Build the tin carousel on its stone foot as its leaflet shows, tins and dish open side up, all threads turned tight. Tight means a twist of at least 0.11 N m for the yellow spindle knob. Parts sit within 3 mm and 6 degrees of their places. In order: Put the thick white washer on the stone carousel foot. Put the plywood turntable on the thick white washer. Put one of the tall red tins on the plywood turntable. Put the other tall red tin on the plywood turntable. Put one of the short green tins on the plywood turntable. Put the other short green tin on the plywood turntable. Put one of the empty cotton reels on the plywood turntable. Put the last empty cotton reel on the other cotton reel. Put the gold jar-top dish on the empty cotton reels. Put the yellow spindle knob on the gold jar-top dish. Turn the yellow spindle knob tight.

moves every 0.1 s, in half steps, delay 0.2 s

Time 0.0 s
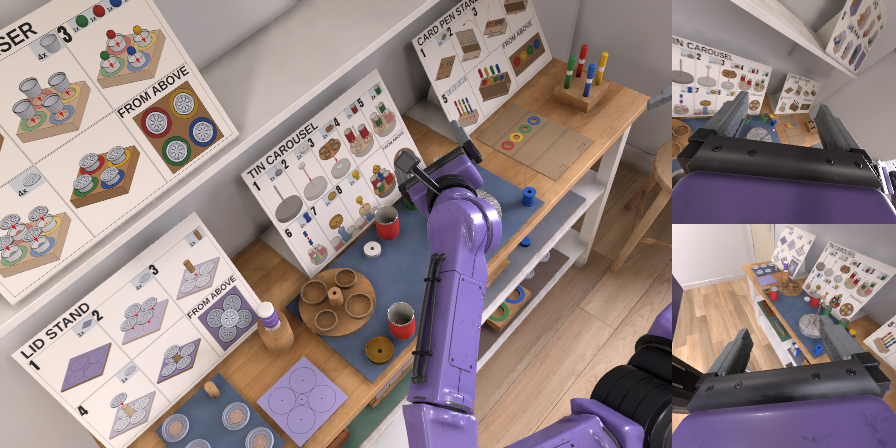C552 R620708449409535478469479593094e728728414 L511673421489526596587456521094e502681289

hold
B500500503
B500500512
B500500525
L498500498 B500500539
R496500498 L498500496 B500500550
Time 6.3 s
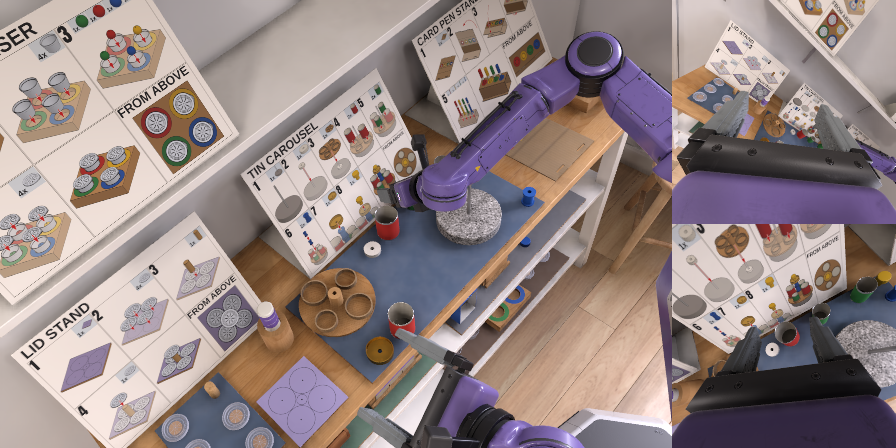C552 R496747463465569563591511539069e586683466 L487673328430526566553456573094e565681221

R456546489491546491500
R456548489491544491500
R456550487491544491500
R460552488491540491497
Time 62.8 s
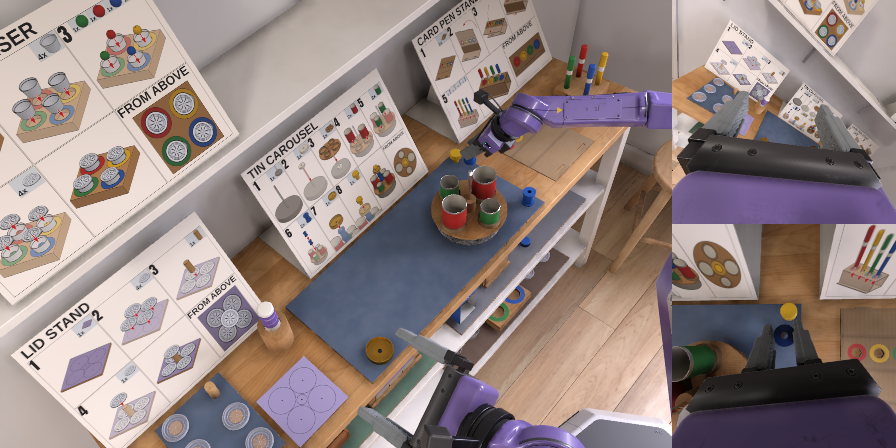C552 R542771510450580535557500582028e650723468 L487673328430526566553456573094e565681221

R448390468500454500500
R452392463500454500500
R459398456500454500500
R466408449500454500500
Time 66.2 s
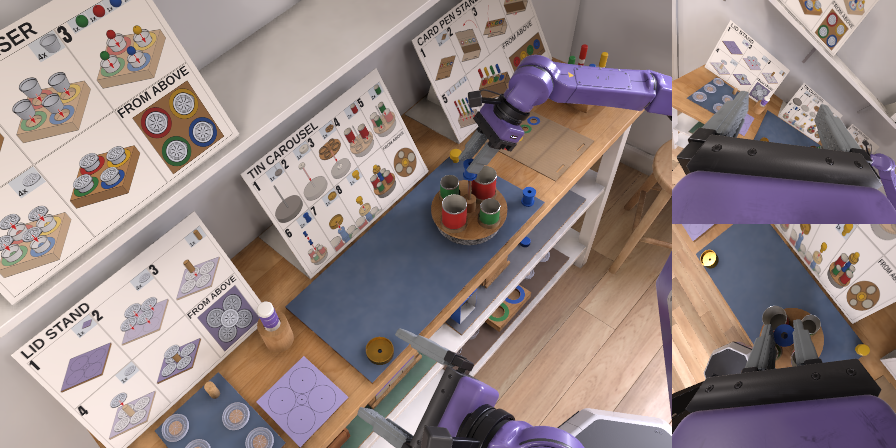C552 R536743469443580482470500595028e648718470 L487673328430526566553456573094e565681221

R502554500
R502554500
R500552500
R500544500
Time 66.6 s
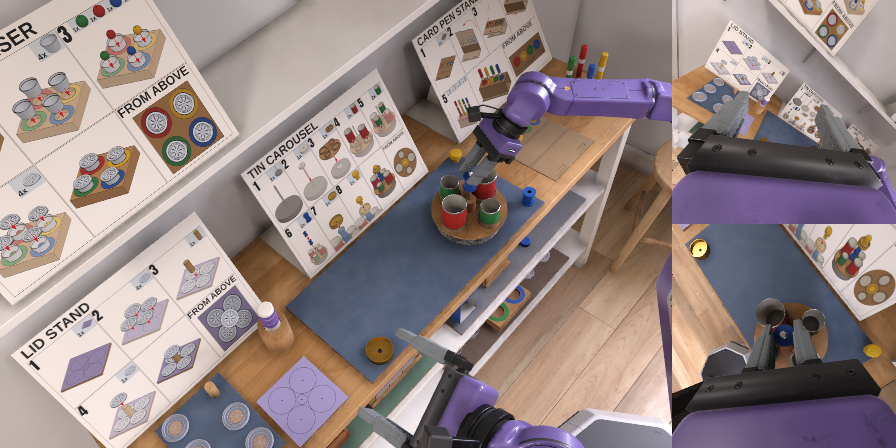C552 R536752469443580482470500595028e650720469 L487673328430526566553456573094e565681221

R500534500
R500520500
hold
hold
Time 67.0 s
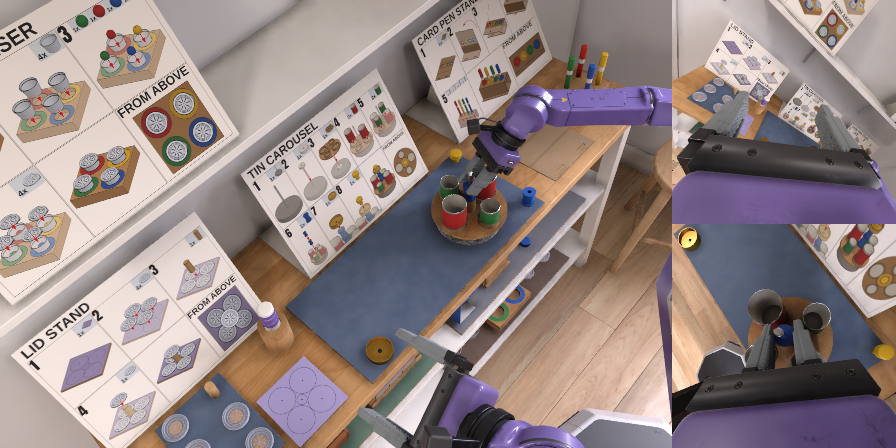C552 R536761469443580482470500595028e650721468 L487673328430526566553456573094e565681221

hold
hold
R500502500500500500510
hold
hold
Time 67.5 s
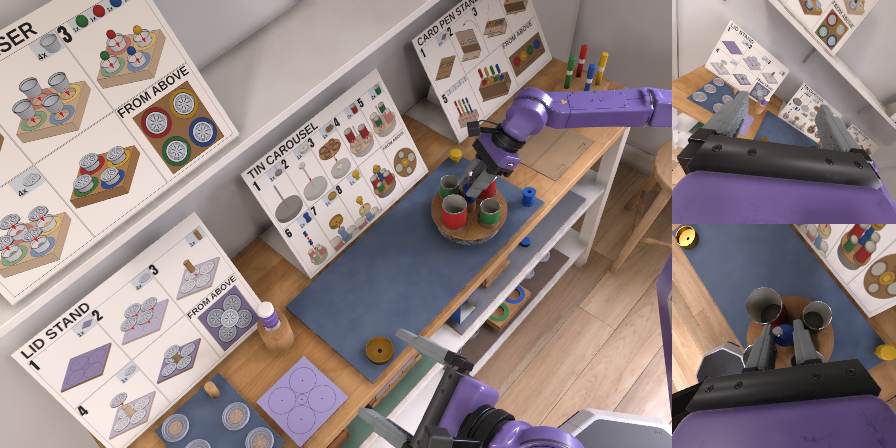C552 R536761469442580482470500595028e651722468 L487673328430526566553456573094e565681221

hold
R502484500
R502460500
R512444503500506498500
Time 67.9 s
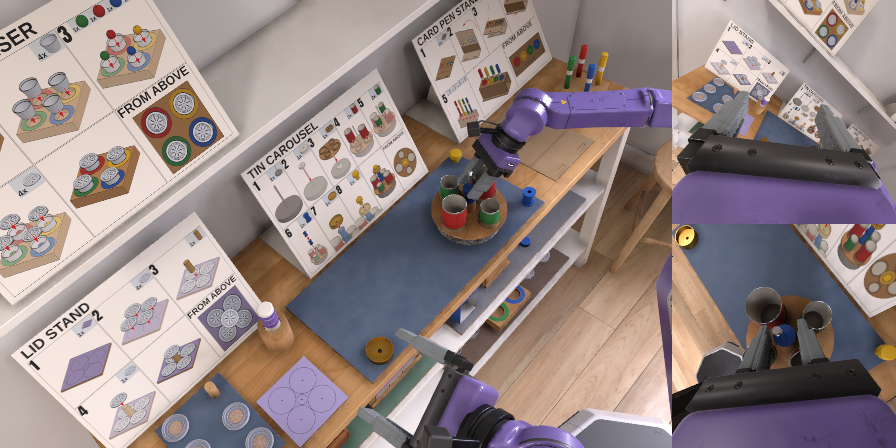C552 R536762469442580482470500595038e651722468 L487673328430526566553456573094e565681221

R529440509499518494503
R550458515499530492505
R561486519501538490500
R567514521501542490500
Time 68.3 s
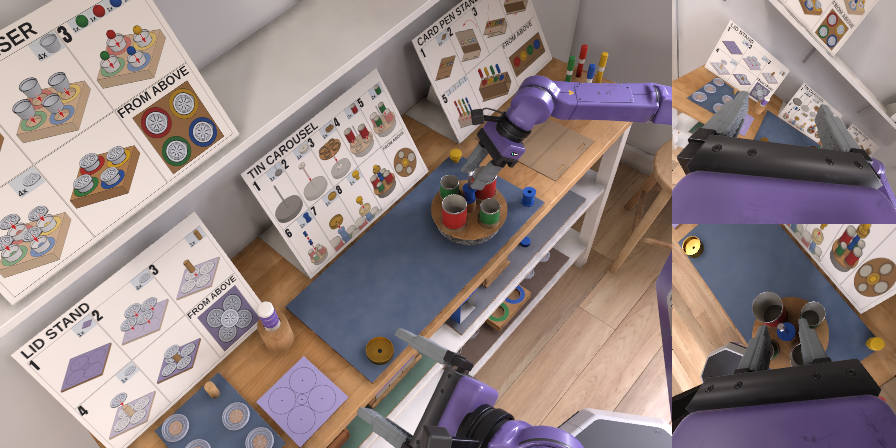C552 R539753470443581485476501597043e652721468 L486673328430526566553456573094e565681221

R569532520499544488500
R571540520499544488504
R571544520499544488500
R571548520499542488503e545518453
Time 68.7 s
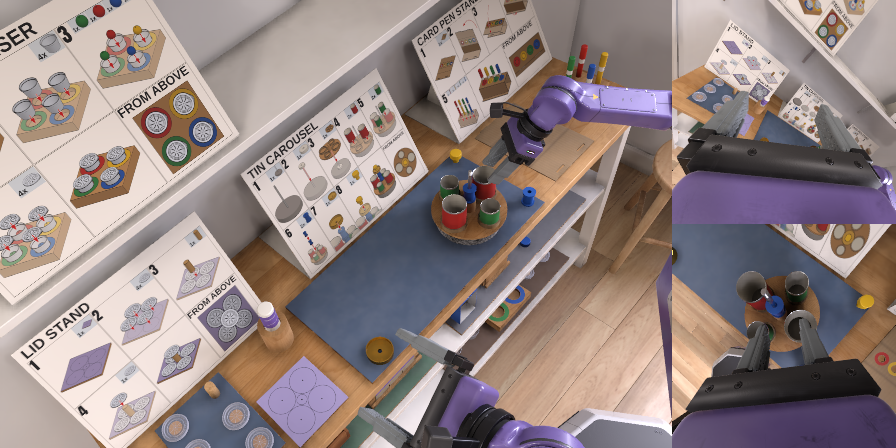C552 R550755474446584499500502600047e660725462 L487673328430526566553456573094e565681221

R570550518499542488500
R568552519501542488500
R566552517501540490500
R556554514499534490500e533490472
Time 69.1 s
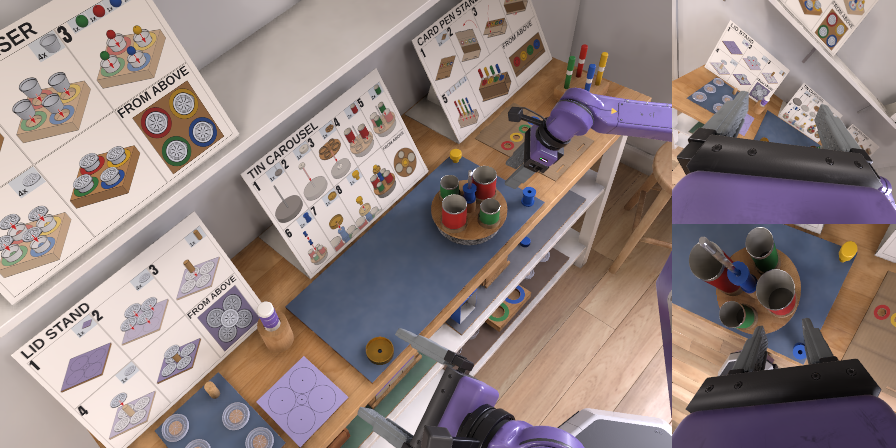C552 R562763477453587511526502597050e668728453 L487673328430526566553456573094e565681221

R539554510499522494500e523476487
R521544506500512496503e514474500
hold
R502510500
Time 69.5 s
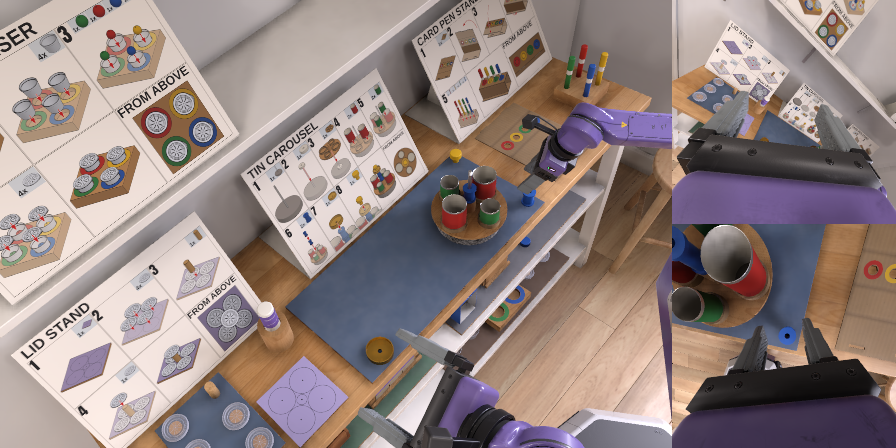C552 R571772479460590519543500590051e674727448 L487673328430526566553456573094e565681221

hold
hold
hold
hold
hold
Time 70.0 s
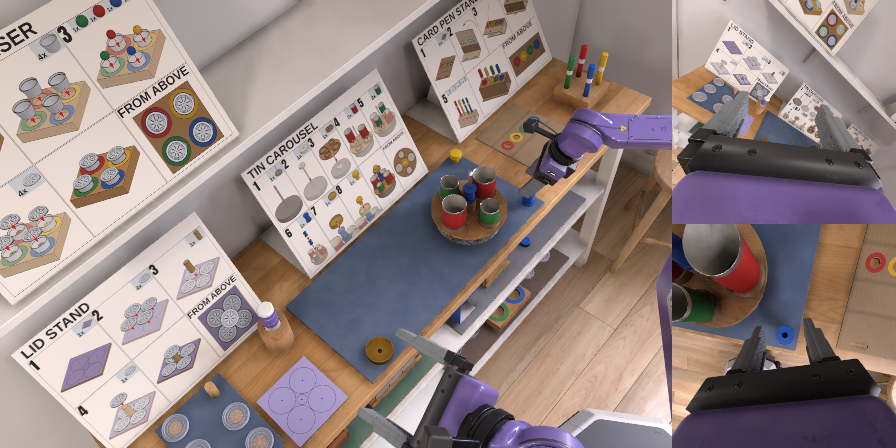C552 R572775479460590520544500590053e675725448 L487673328430526566553456573094e565681221

R500514500
R498528500e498494504
R498538498e499488508
R500536498e501486508
R500524498e499492506
hold
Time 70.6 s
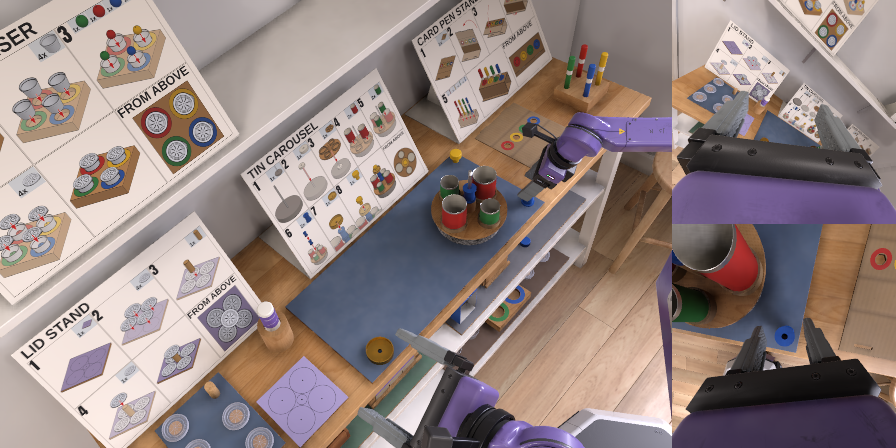C552 R572778479460590519544500590053e675725449 L487673328430526566553456573094e565681221

hold
hold
R500500500500500500465
hold
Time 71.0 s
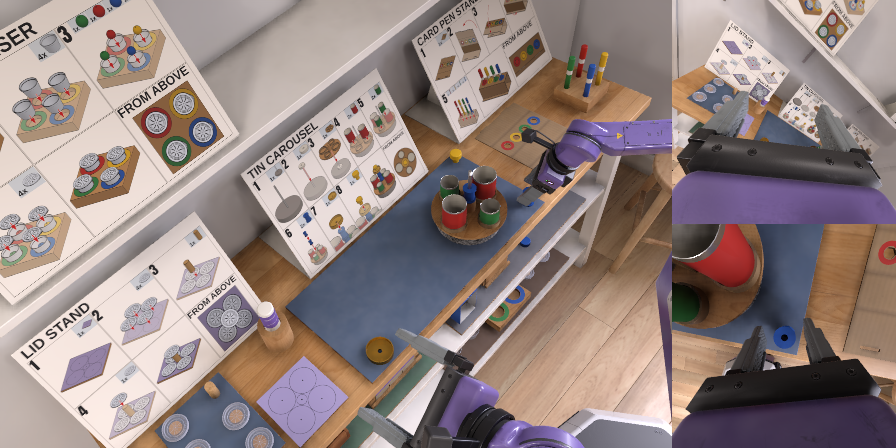C552 R572781479460590519544500590053e675723449 L487673328430526566553456573094e565681221

hold
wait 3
R500474500
R498444500
R492410499
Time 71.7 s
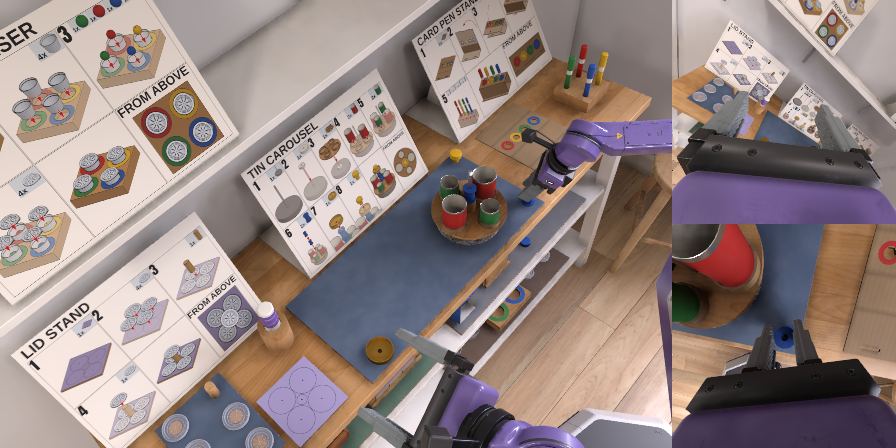C552 R572781479460590519544500590028e675724449 L487673328430526566553456573094e565681221

R483390496
R467384492
R448386488
R428394484500502500500
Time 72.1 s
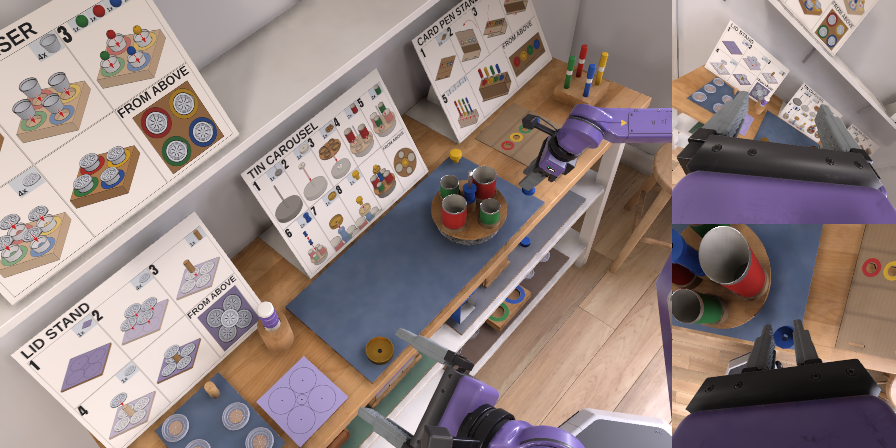C552 R571769479460590520545500590028e675721451 L487673328430526566553456573094e565681221

R413402482
R403412479
R399420477
R399430475
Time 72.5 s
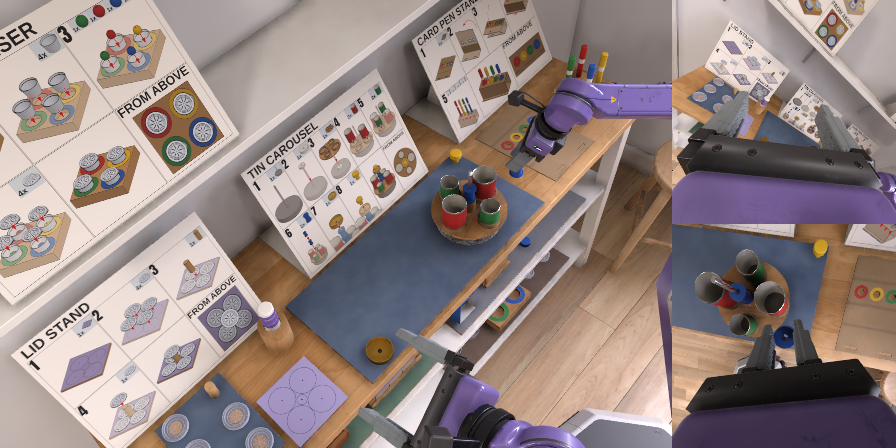C552 R560750477461590520545500589028e664716462 L487673328430526566553456573094e565681221

R403440477
R423468480
R446496488500502502500
R473510495
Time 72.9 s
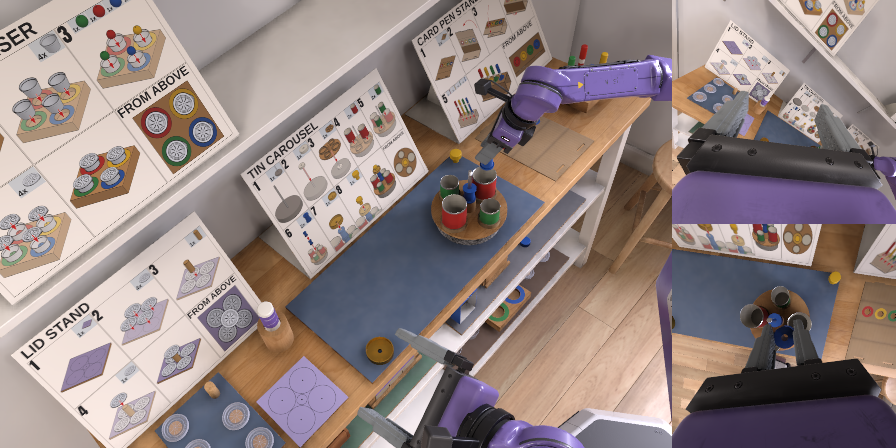C552 R542737473461590520545500589028e645706474 L487673328430526566553456573094e565681221

hold
R500502500500500500500
hold
hold
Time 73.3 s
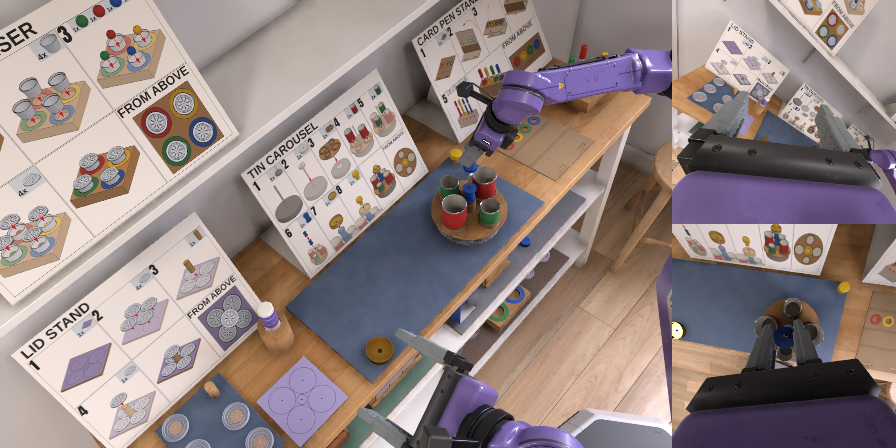C552 R535737471461590520546500589028e638702476 L486673328430526566553456573094e565681221

hold
R500504500
R500508500
R500512500
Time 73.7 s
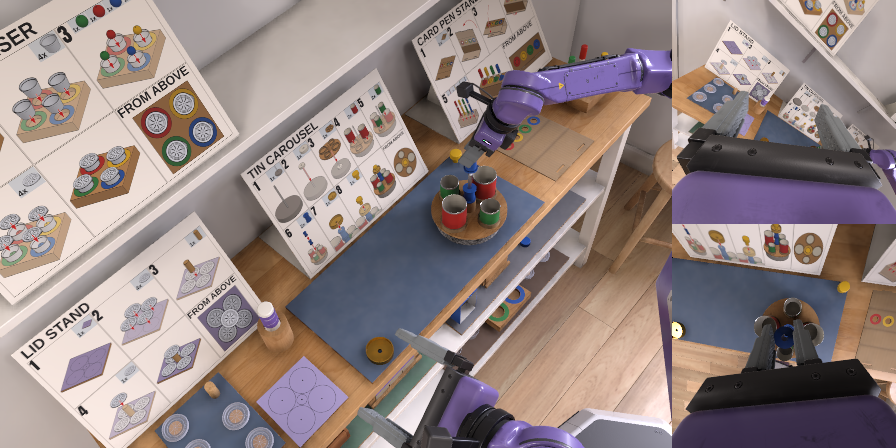C552 R535737471461590520546500589028e638702476 L486673328430526566553456573094e565681221

R500512500
R500512500
R500512500
R500512500
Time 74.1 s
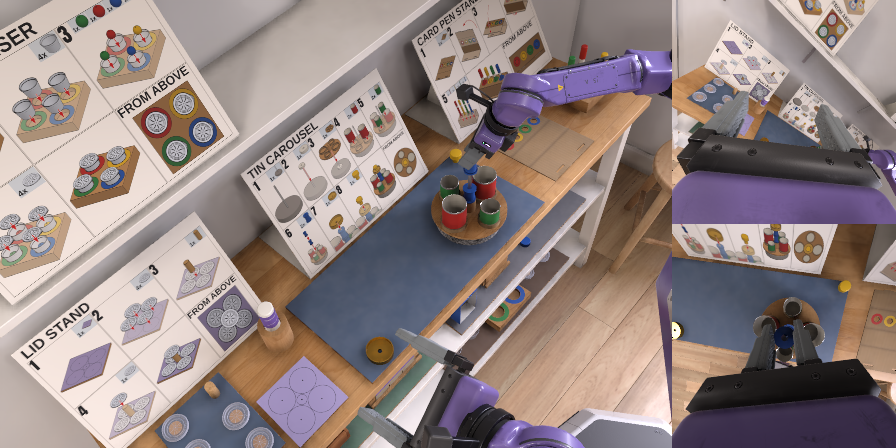C552 R535738471461590520546500589028e638702476 L487673328430526566553456573094e565681221

R500512500
hold
hold
hold
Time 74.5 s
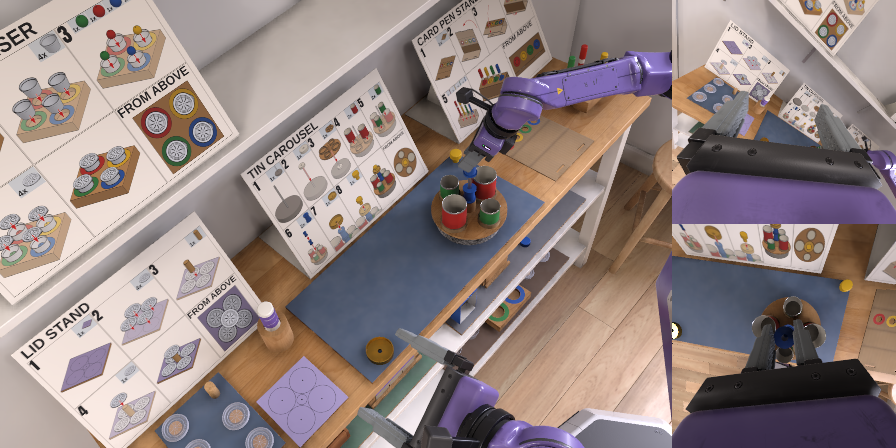C552 R535740471461590520546500589028e638702476 L487673328430526566553456573094e565681221

hold
R502518500
R500536500
R500550500
R500562500
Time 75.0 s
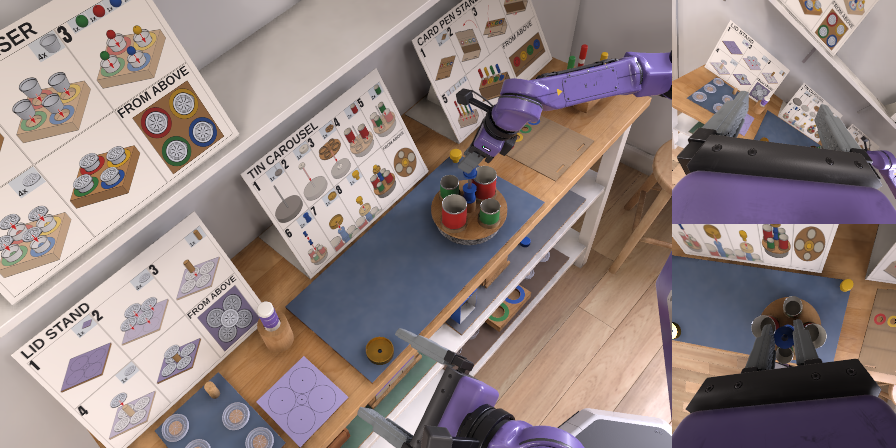C552 R535741471461590520546500589028e639702476 L487673328430526566553456573094e565681221

R498546502
R502534500
R502518500
hold
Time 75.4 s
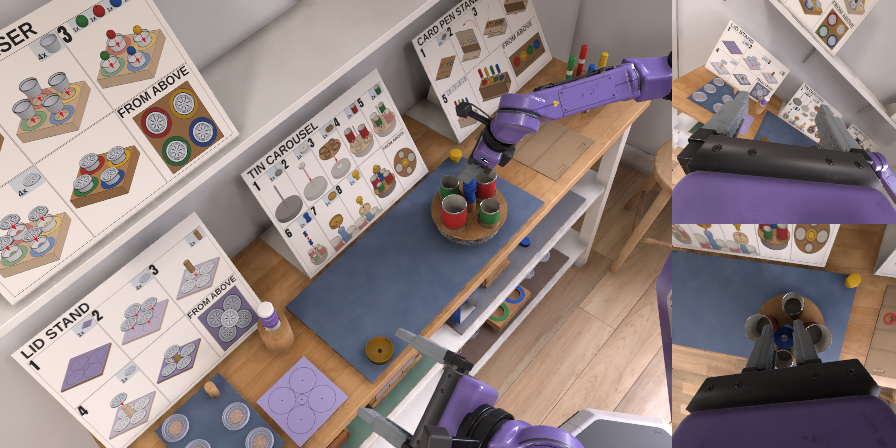C552 R535750471461590520546500589027e639703476 L486673328430526566553456573094e565681221

hold
hold
hold
R502500500500500500511
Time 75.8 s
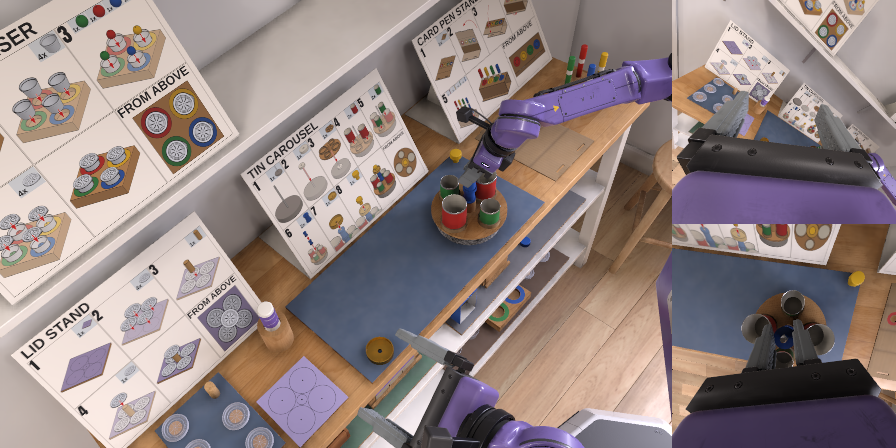C552 R535752471461590520546500589027e640704476 L487673328430526566553456573094e565681221

hold
hold
hold
R500496498
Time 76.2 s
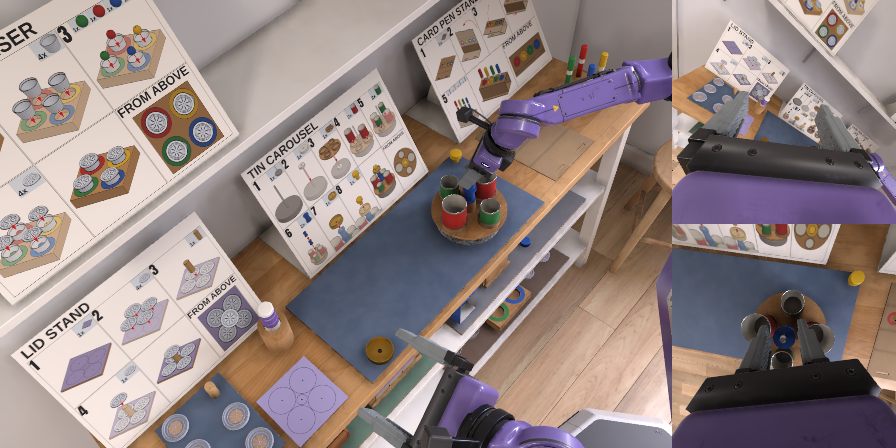C552 R536753471461590520546500589038e640704476 L487673328430526566553456573094e565681221

R511476491
R518456478500498500504
R508450449500494502500
R485460417502490504505
R456486396502486504500
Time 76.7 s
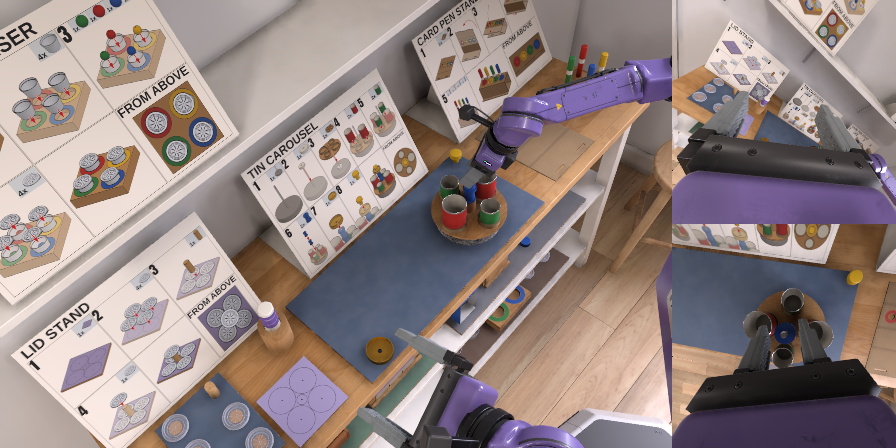C552 R537749470461590520546500589042e641704475 L486673328430526566553456573094e565681221

R434510393502486504505
R422530394501484506500
R418540398501484506505
R418544400501484506500
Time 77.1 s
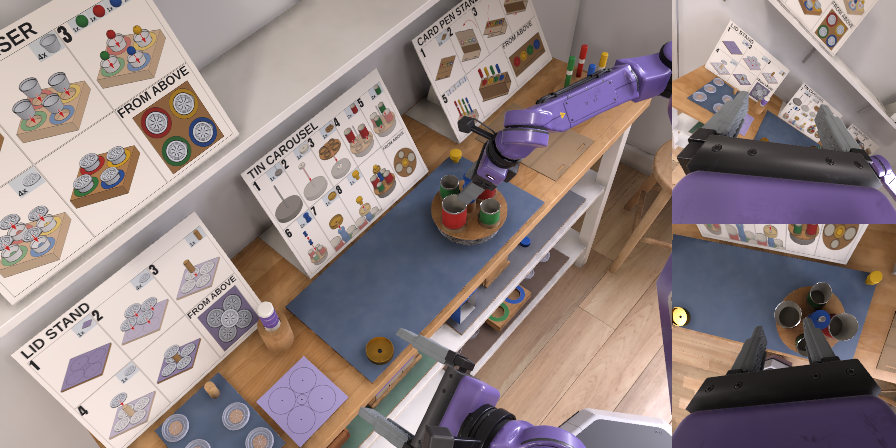C552 R532745454457589519540500592052e632699477 L487673328430526566553456573094e565681221

R417546403501484506504e375472484
R416548401501484506500
R414548401499484508505
R414548401499484508500
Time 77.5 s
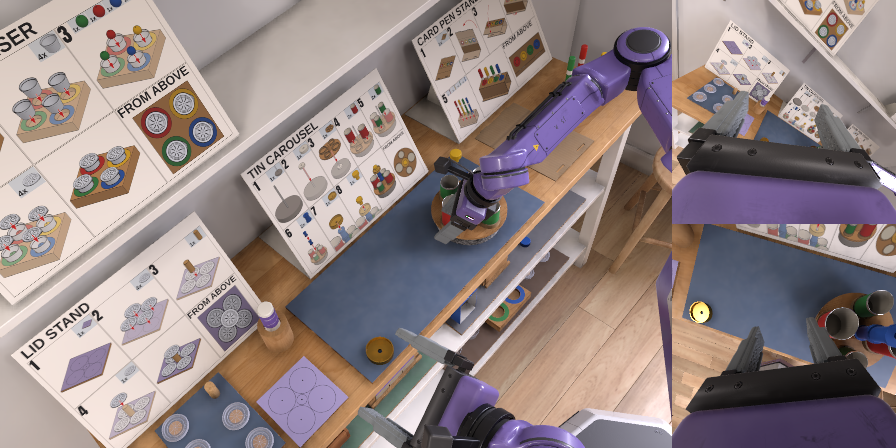C552 R517752437453587516531500595061e610691476 L487673328430526566553457573094e565681221

R415548403499484508505
R417548403501484506500
R416548401501486506504
R414546401501486508500
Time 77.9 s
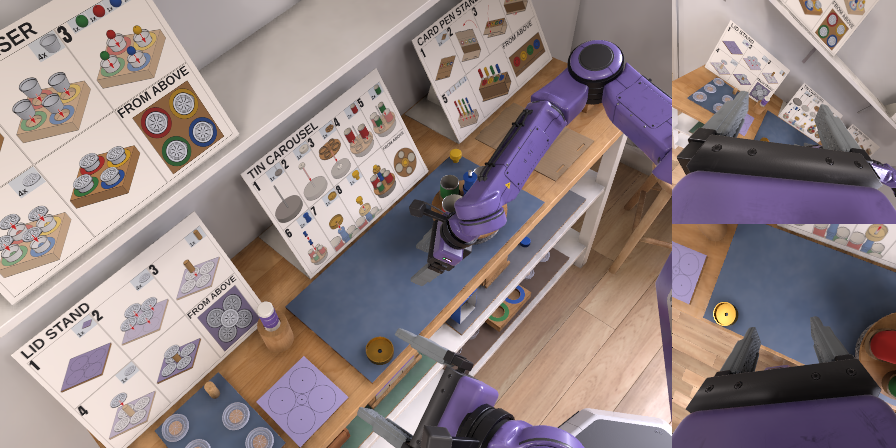C552 R503761420449585511523500597071e589690469 L487673328430526566553456573094e565681221

R417548403501486508504
R422548410501484508500
R431550419501486506500
R447552442500490504500
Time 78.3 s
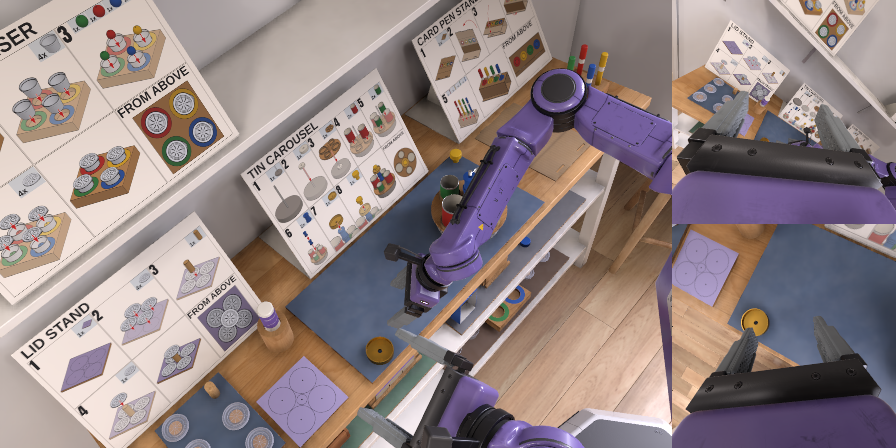C552 R488769403446584508514500599079e571694457 L486673328430526566553456573094e565681221

R468550463
R484534484
R495518494498498502500
R498504500
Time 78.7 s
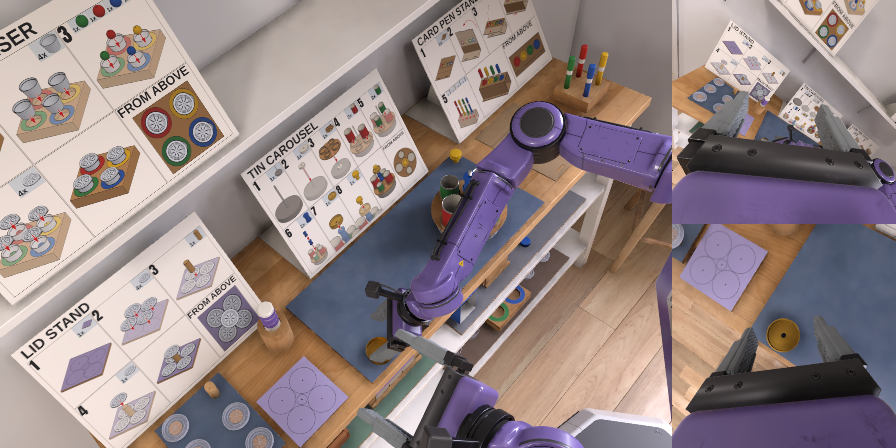C552 R478778391444582505508500600079e562700446 L486673328430526566553456573094e565681221

hold
hold
R500516500
R500530500
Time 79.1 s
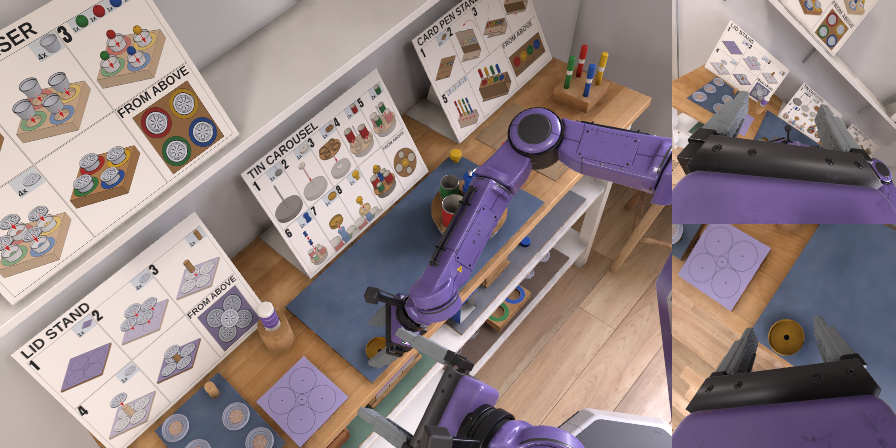C552 R477780391443582504507500600079e561702445 L487673328430526566553456573094e565681221

R500540500
R500536500
R500524500
hold
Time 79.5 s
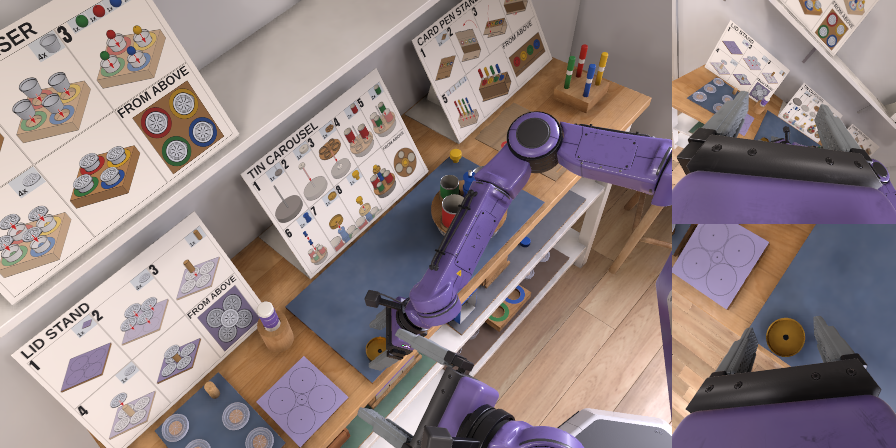C552 R477784391443582504507500600079e561704444 L487673328430526566553456573094e565681221

hold
hold
R502500500500500500467
hold
hold
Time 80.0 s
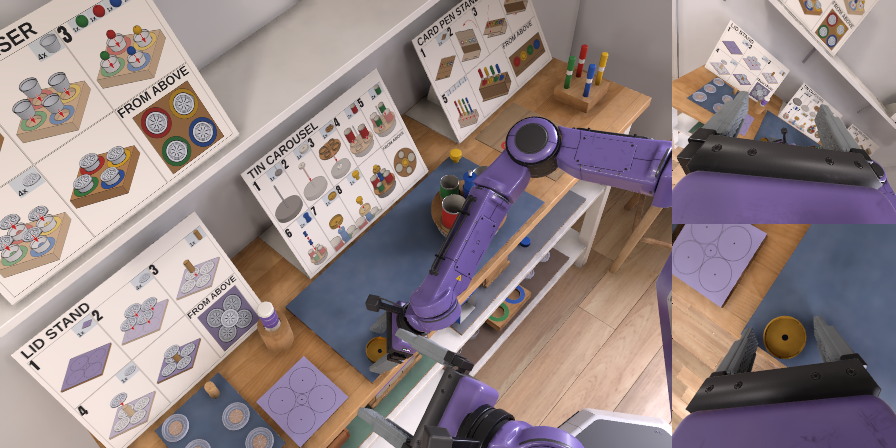C552 R477787391443582504507500600079e561706443 L487673328430526566553456573094e565681221

hold
hold
hold
hold
hold
